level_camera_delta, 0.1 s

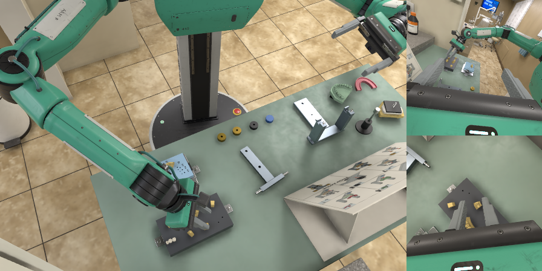R 5 817 266, 53 84 -7, -14 0 -99, 30. L 360 568 593, -87 7 -48, -49 -20 85, 110. Base. Camera 899, 0 85 53, 100 0 0

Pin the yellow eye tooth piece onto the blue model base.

R503508495500481500500 L500500500 B500500500
